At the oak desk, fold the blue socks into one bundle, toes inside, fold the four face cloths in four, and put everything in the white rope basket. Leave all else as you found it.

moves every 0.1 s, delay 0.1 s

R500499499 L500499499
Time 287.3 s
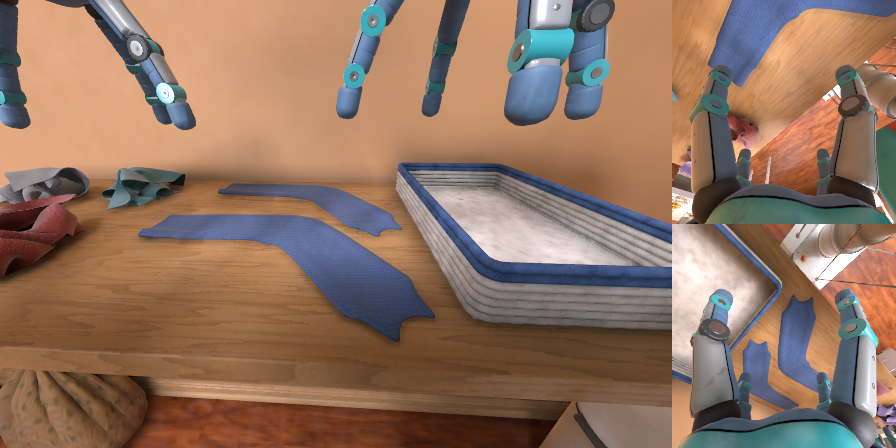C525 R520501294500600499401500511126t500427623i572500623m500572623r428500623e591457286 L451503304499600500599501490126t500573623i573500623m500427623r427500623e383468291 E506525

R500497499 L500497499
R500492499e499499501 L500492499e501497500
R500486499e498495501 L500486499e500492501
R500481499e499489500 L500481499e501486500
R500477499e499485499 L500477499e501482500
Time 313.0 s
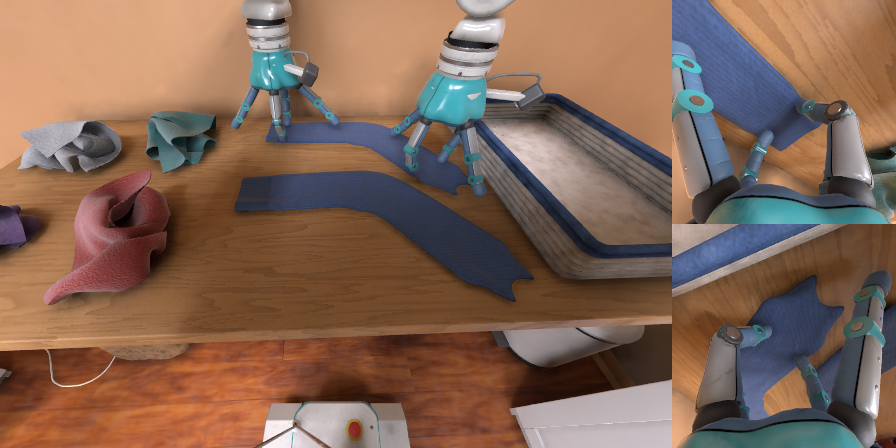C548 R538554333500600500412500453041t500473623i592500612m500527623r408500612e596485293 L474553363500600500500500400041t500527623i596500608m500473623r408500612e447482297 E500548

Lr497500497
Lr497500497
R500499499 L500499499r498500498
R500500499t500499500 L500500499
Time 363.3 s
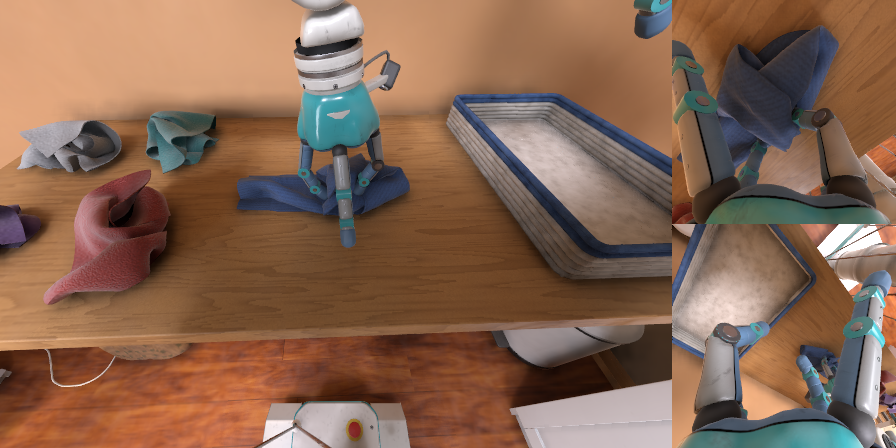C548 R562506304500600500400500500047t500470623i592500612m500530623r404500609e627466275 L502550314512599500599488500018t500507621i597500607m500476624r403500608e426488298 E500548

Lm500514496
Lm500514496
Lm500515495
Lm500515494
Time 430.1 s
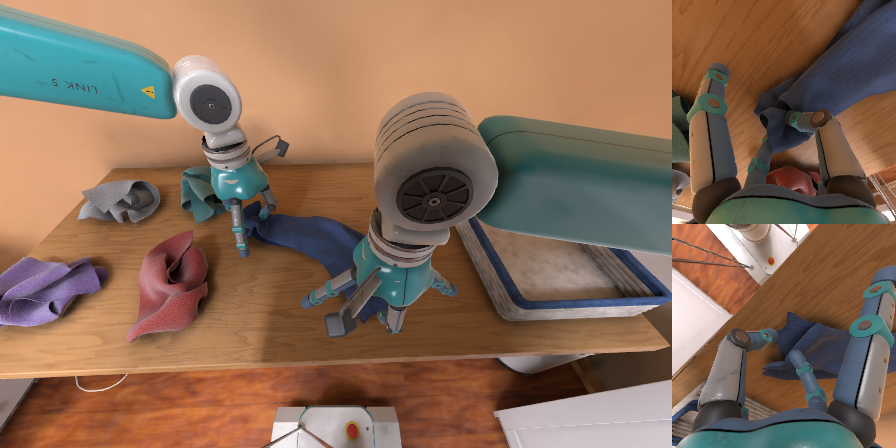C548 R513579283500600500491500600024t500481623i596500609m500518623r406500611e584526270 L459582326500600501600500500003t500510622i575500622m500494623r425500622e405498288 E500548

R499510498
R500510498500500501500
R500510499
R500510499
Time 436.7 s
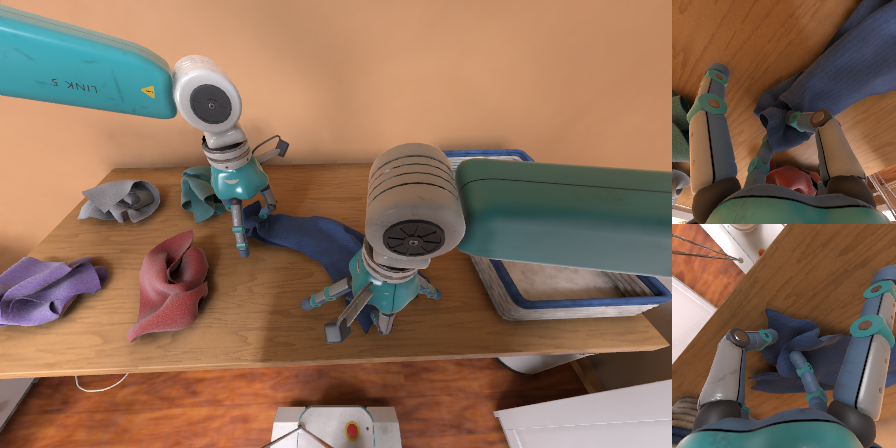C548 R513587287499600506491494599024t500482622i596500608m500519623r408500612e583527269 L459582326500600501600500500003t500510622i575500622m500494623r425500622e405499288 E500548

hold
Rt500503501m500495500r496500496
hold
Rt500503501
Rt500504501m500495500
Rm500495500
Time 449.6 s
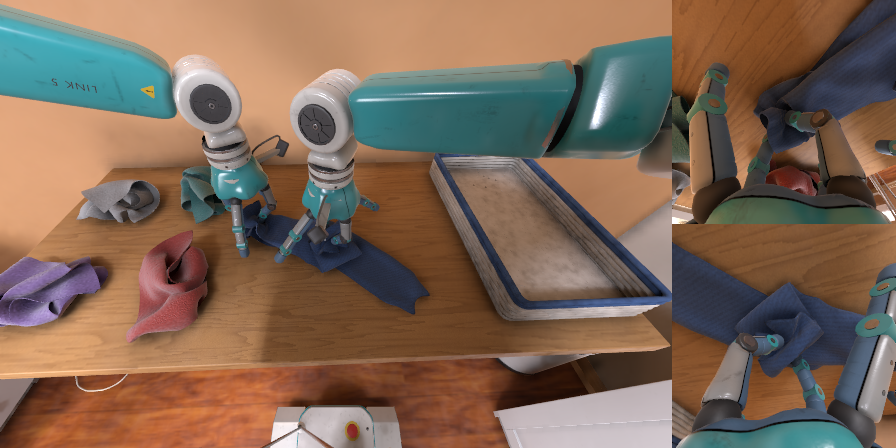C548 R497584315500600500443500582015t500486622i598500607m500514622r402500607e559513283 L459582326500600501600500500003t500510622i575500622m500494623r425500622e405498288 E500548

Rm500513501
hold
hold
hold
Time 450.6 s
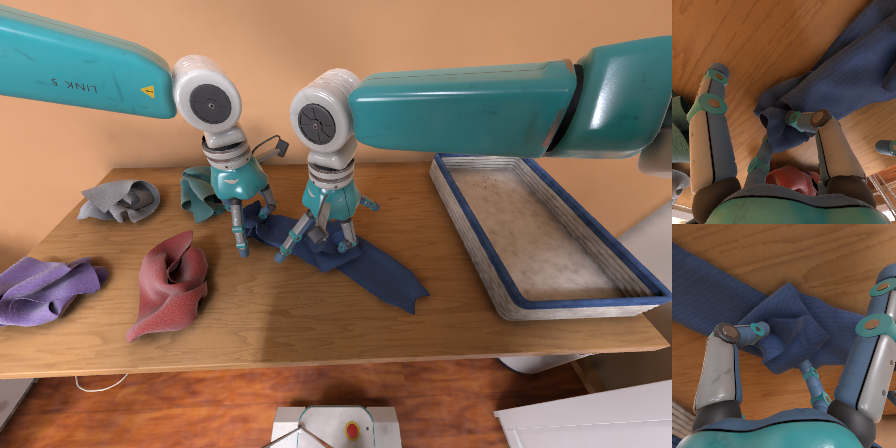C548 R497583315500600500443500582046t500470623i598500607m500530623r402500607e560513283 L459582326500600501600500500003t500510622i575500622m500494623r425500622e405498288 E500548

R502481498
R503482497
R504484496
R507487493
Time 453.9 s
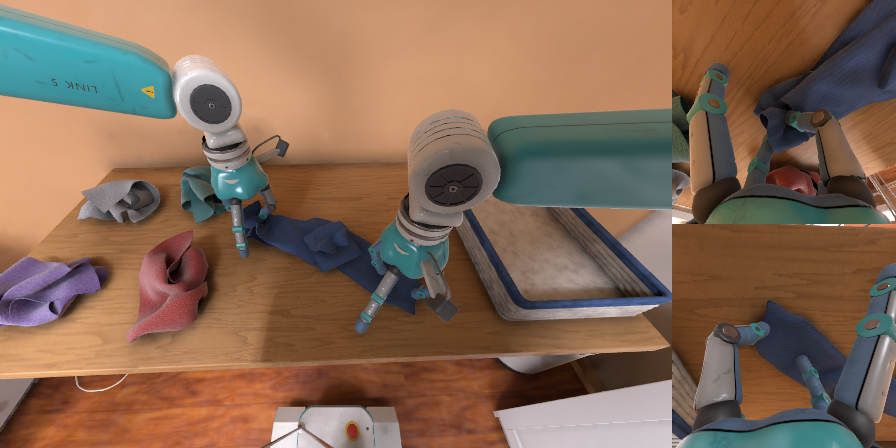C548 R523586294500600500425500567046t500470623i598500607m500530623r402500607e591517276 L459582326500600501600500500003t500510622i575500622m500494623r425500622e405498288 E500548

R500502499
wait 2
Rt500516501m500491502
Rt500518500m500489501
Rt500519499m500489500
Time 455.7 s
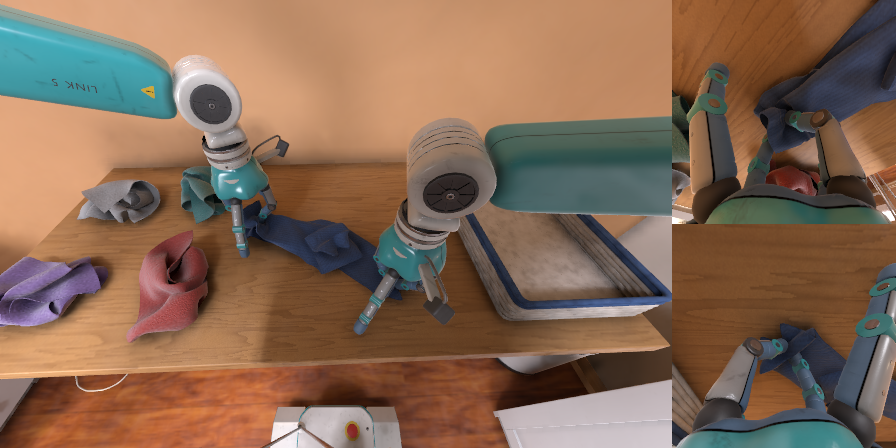C548 R523587294499600500425499566001t500497621i598500607m500511623r402500607e591518275 L459582326500600501600500500003t500510622i575500622m500494623r425500622e405499288 E500548

R498488501
R496486501
R495484502
R494485503499500500500
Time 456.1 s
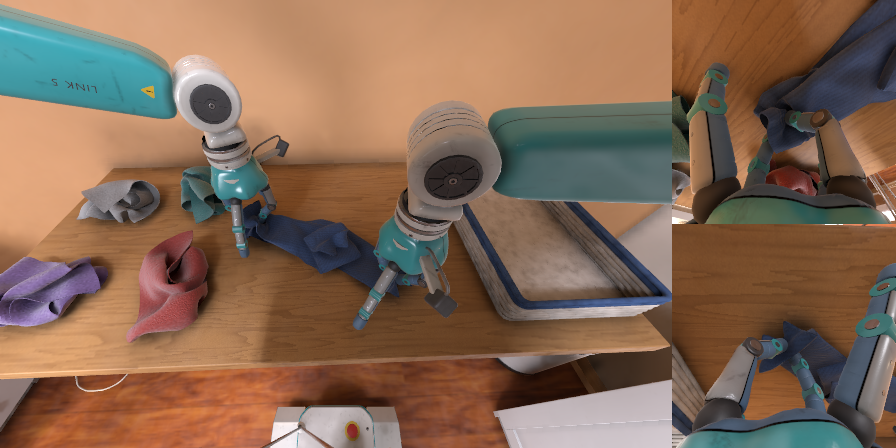C548 R522583295500600500425500567001t500496621i598500607m500511623r402500607e591516277 L459582326500600501600500500003t500510622i575500622m500494623r425500622e405498288 E500548

R493486504499500499500
R491486505499500498500
R490486506499500498500
R490487506498500499500
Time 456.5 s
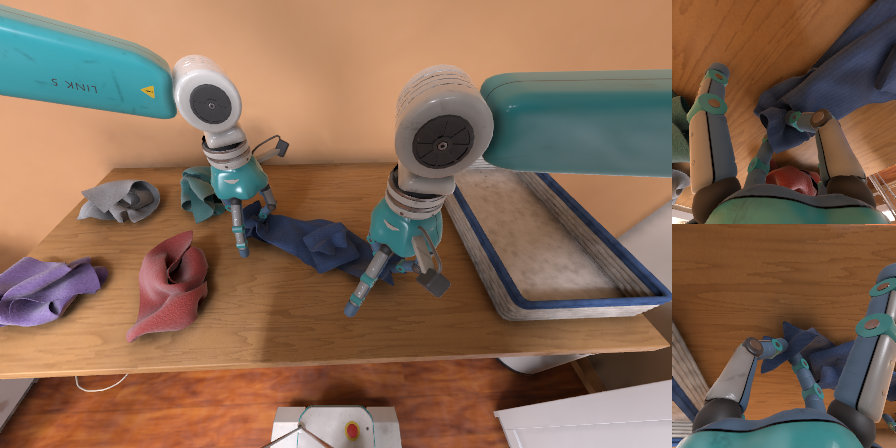C548 R519577297501600499425502566001t500496621i598500607m500511623r402500607e588514280 L459582326500600501600500500003t500510622i575500622m500494623r425500622e405498288 E500548

R489488507498500499500
R488490507499500498500
R487491508499500498500
R488495508499500498500
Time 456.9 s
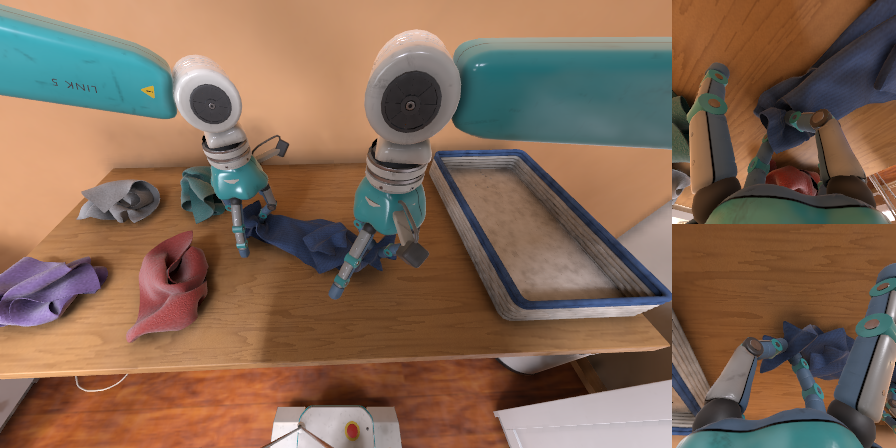C548 R514573300503600496425505566001t500496621i598500607m500511623r402500607e581512283 L459582326500600501600500500003t500510622i575500622m500494623r425500622e405498288 E500548

R488497508498500498500
R488499508498500498500
R487500509498500498500
R487501509498500497500
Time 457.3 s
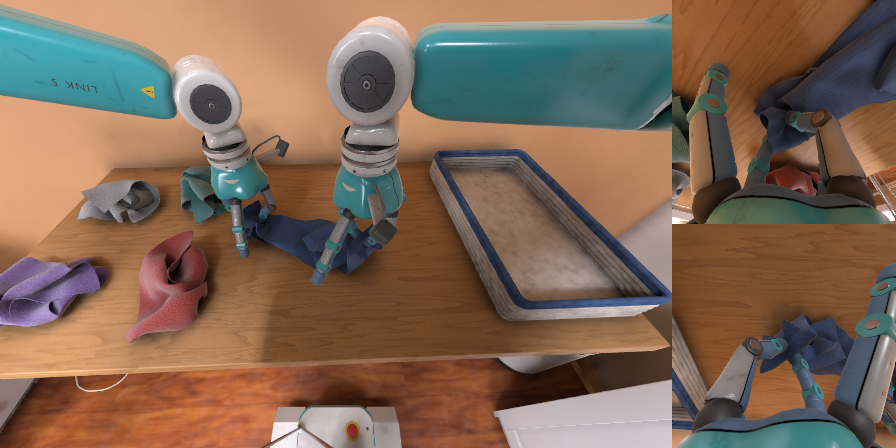C548 R509572304506600493426509566001t500496621i598500607m500511623r402500607e574510285 L459582326500600501600500500003t500510622i575500622m500494623r425500622e405498288 E500548

R487502509498500497500
R487503509498500497500
R488503508498500498500
R490504508498499498500
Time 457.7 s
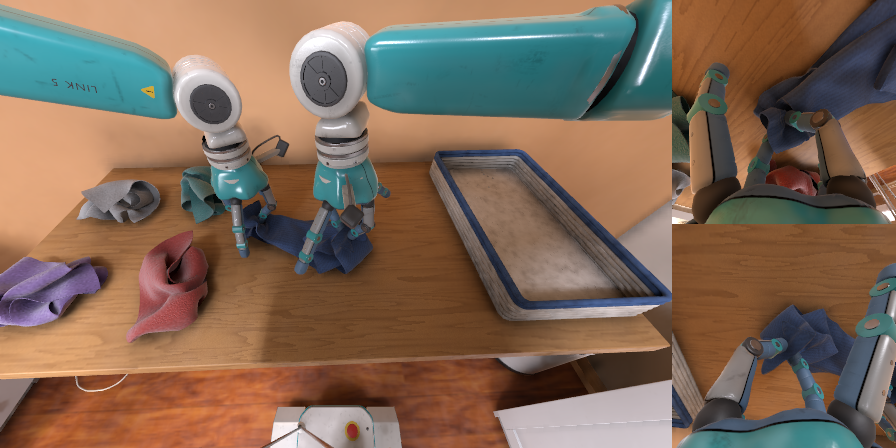C548 R503573309511599490426515566001t500496621i598500607m500511623r402500607e563508286 L459582326500600501600500500003t500510622i575500622m500494623r425500622e405498288 E500548

R491506507
R492508506499500499500
R492509506
R493510505500500499500
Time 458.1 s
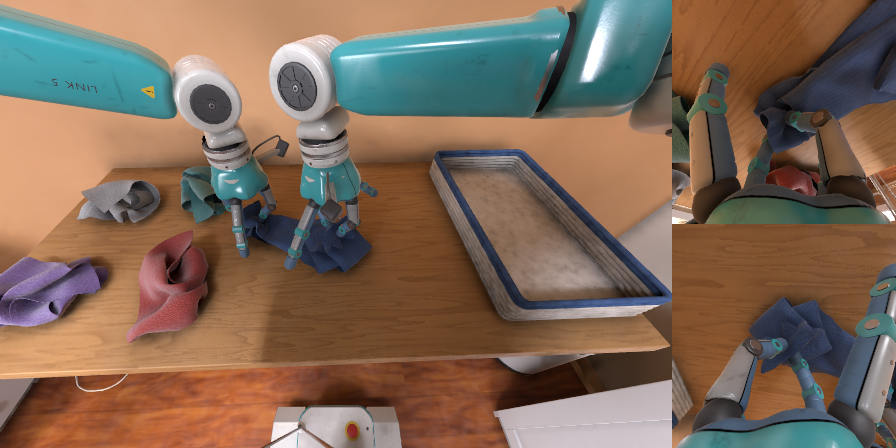C548 R499576312513598487426518565001t500496621i598500607m500511623r402500607e555507286 L459582326500600501600500500003t500510622i575500622m500494623r425500622e405498288 E500548

R495511503500500498500
R497509502
R498505501
R499502500500500500500
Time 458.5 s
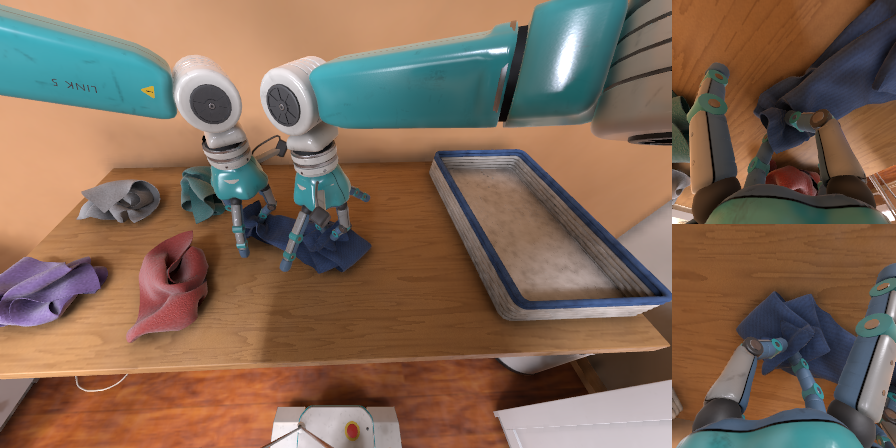C548 R497581314515598487427520565001t500496621i598500607m500511623r402500607e547507284 L459582326500600501600500500003t500510622i575500622m500494623r425500622e405498288 E500548

hold
hold
hold
Rt500487502m500509499
hold
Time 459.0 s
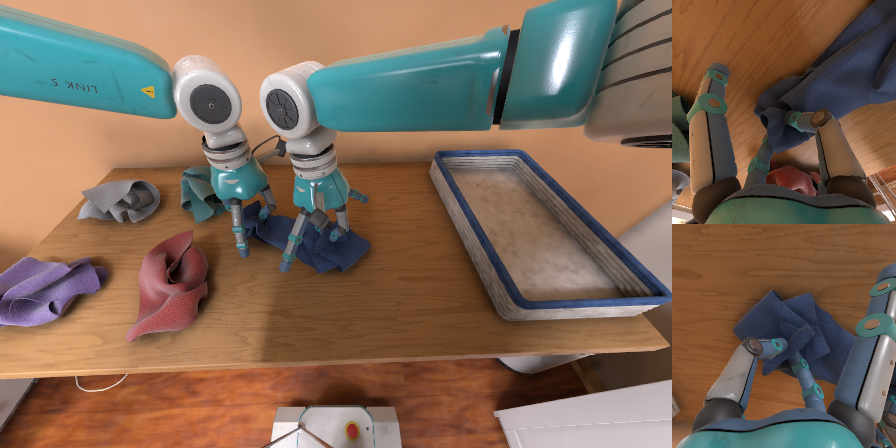C548 R497582314515598486427520565001t500496621i598500607m500511623r402500607e546507283 L459582326500600501600500500003t500510622i575500622m500494623r425500622e405498288 E500548

Rm500510500
Rt500495501m500513502
Rm500513502
Rm500510501
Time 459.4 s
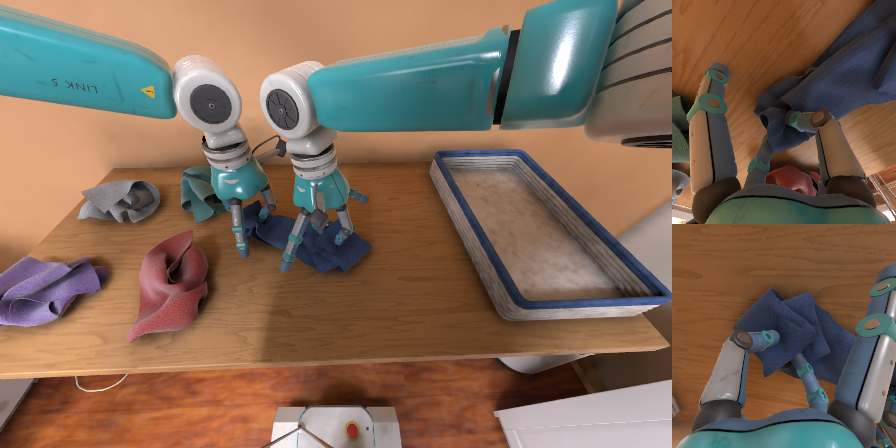C548 R497582314515598486427520565023t500483623i598500607m500520622r402500607e546507283 L459582326500600501600500500003t500510622i575500622m500494623r425500622e405498288 E500548

hold
hold
hold
hold
R499493500
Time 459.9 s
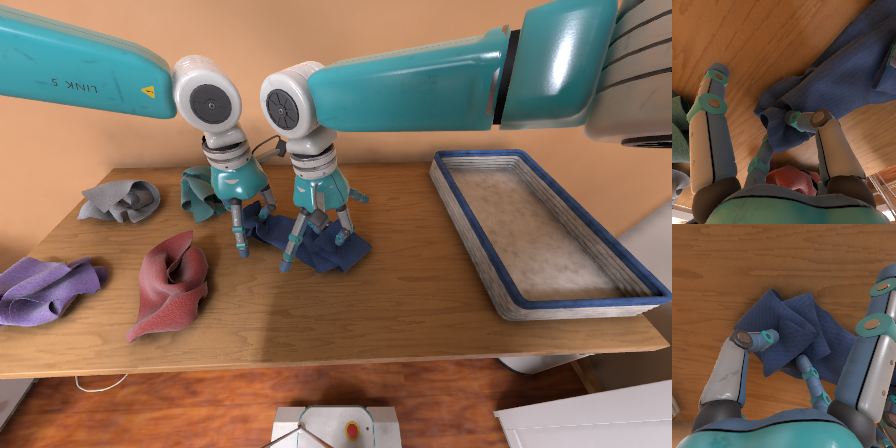C548 R497582314515598486427520565033t500483623i598500607m500530623r402500607e546507283 L459582326500600501600500500003t500510622i575500622m500494623r425500622e405498288 E500548

R498487501500500501500
R498482502501500501500
R498479501502500502500
R501476500502497502500e515491509
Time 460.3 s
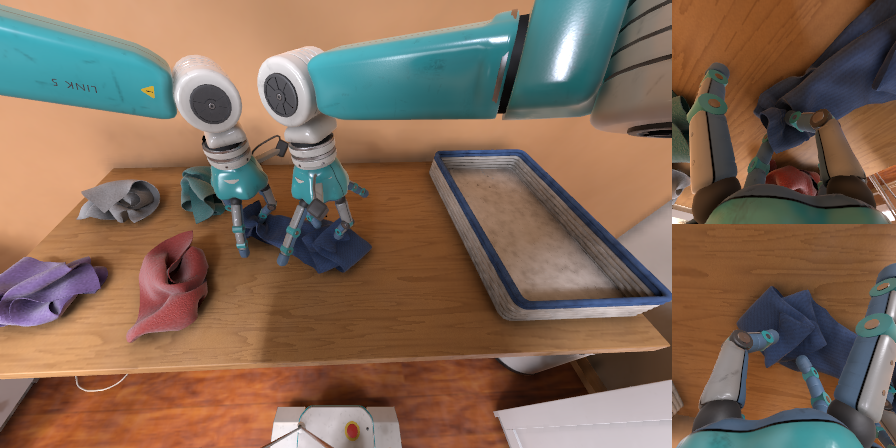C548 R496576315514598487426519565033t500483623i598500607m500530623r402500607e549505286 L459582326500600501600500500003t500510622i575500622m500494623r425500622e405498288 E500548

R505475498502494502500e520491510
R512477496502492503500e527494509
R518478495502490503500
R524479493502489503500
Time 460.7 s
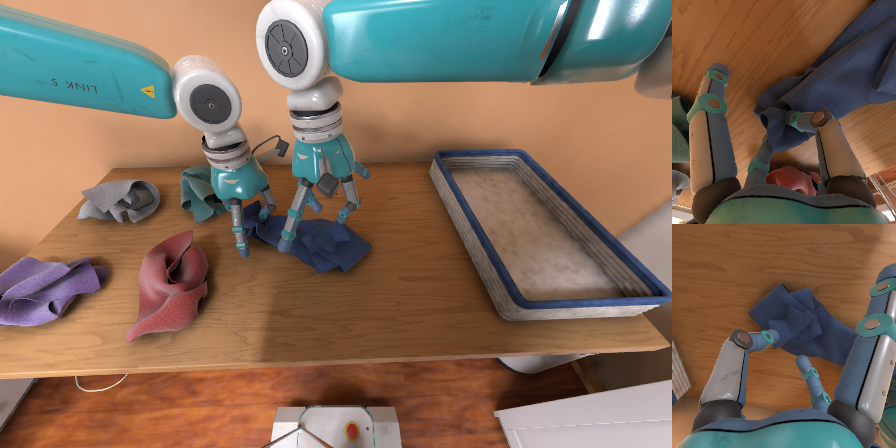C548 R498568315511599491421514560033t500483623i598500607m500530623r402500607e557503289 L459582326500600501600500500003t500510622i575500622m500494623r425500622e405498288 E500548

R527481492501490503500
R529483492501490503500
R528485493502489503500
R527486494502488503500
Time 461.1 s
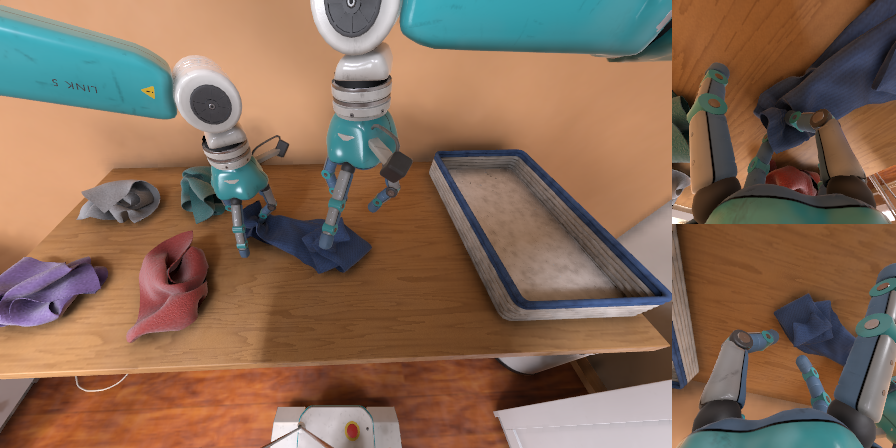C548 R510560312507600495412509547033t500483623i598500607m500530623r402500607e574501290 L459582326500600501600500500003t500510622i575500622m500494623r425500622e405499288 E500548

R526487494501487502500
R526489495500487502500
R526489495500486502500
R528490495500486502500
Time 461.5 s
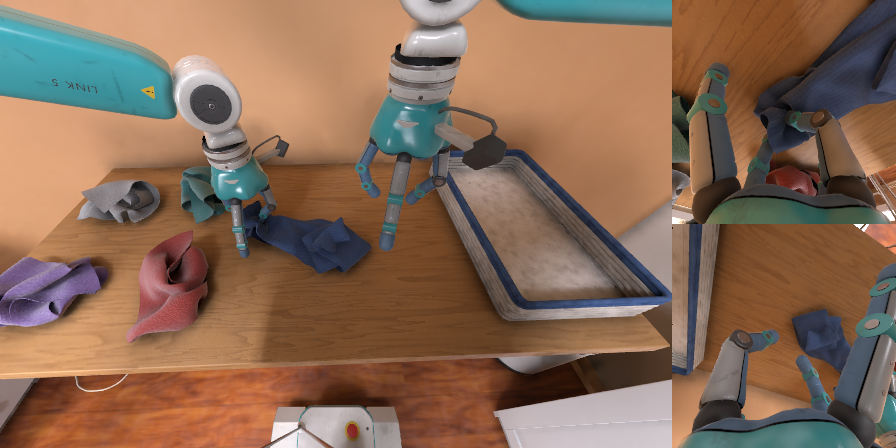C548 R521555310504600499404504529033t500483623i598500607m500530623r402500607e588498289 L459582326500600501600500500003t500510622i575500622m500494623r425500622e405499288 E500548

R528491496500486502500
R526492496501488501500
R522494496501490501500
R518496497500492501500
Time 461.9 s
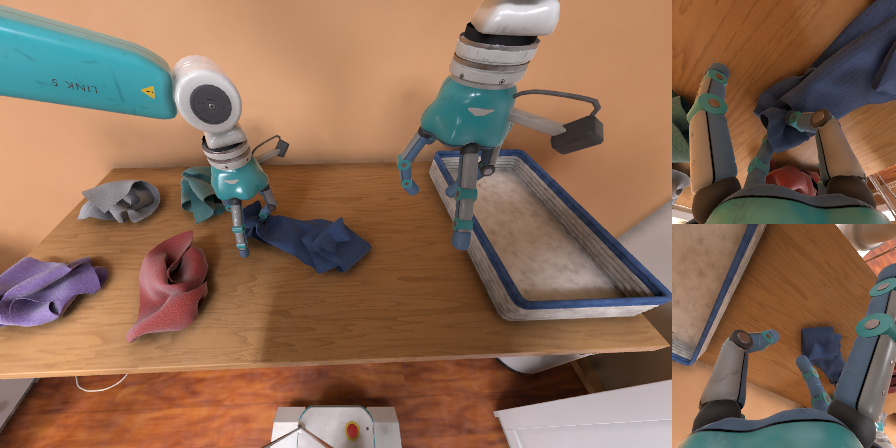C548 R534551308501600500400501507033t500483623i598500607m500530623r402500607e603494285 L459582326500600501600500500003t500510622i575500622m500494623r425500622e405499288 E500548

R513497498500494501500
R507498498500496500500
hold
R500499499500500500500
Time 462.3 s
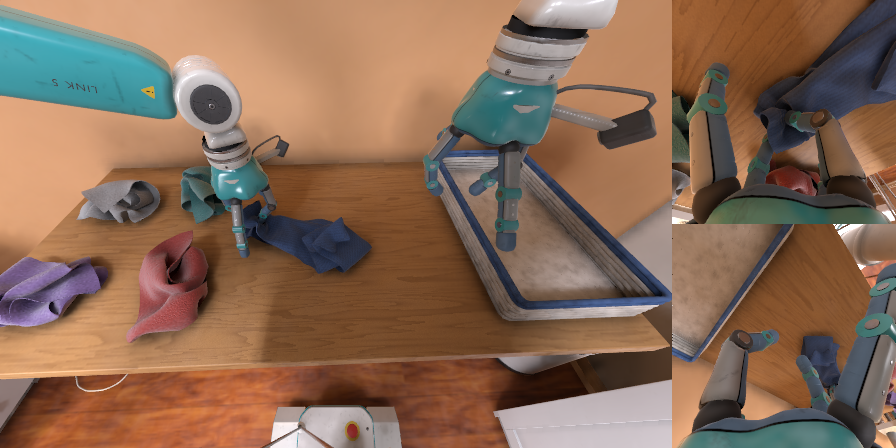C548 R539550308500600500400500499033t500483623i598500607m500530623r402500607e607493283 L459582326500600501600500500003t500510622i575500622m500494623r425500622e405499288 E500548

hold
R501498500 L500498499
R503497500 L500496499
R506497499 L501494499500501500500
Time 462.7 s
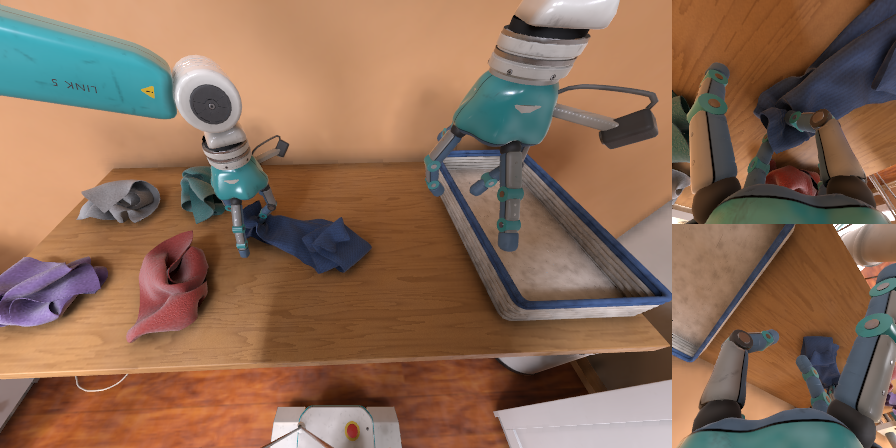C548 R539550308500600500400500499033t500483623i598500607m500530623r402500607e607493283 L459582326500600501600500500003t500510622i575500622m500494623r425500622e405498288 E500548

R510496499 L503491498
R512496499 L505489498500502500500
R514495499 L506488498500502500500
R516494499500501500500 L507487497500503500500
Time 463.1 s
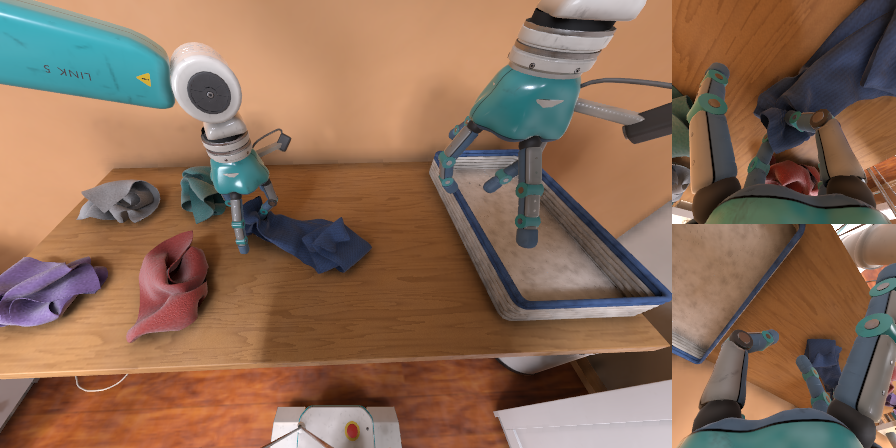C548 R544549308500600500400500499033t500483623i598500607m500530623r402500607e610492281 L461579325500600500600500498003t500510622i575500622m500494623r425500622e405497289 E500548

R517494499 L508486497500503500500
R516495498 L508487497500503500500
R515495499 L509488496499502500500
R515495499 L509488496499503500500
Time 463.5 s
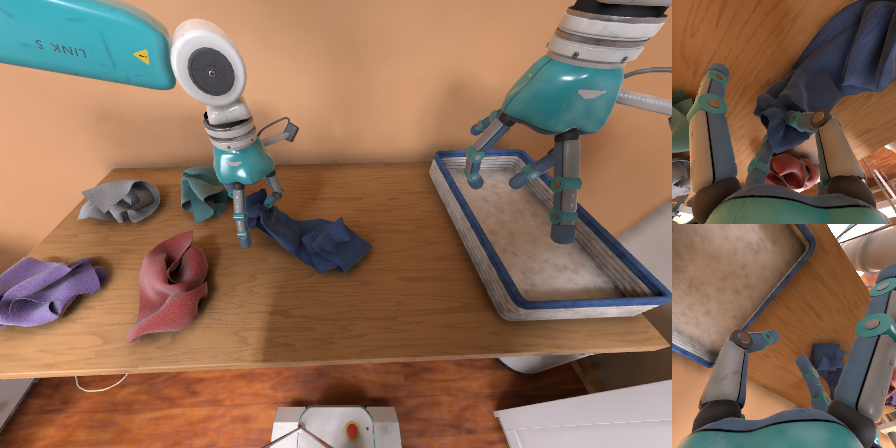C548 R551547308500600500400500500033t500483623i598500607m500530623r402500607e616489278 L464574324500600500600500494003t500510622i575500622m500494623r425500622e406494290 E500548

R515495499 L511488497500504501500
R514495499 L511489497501505502500
R514495499 L512489496501505503500
R513495499 L514488496501505504500
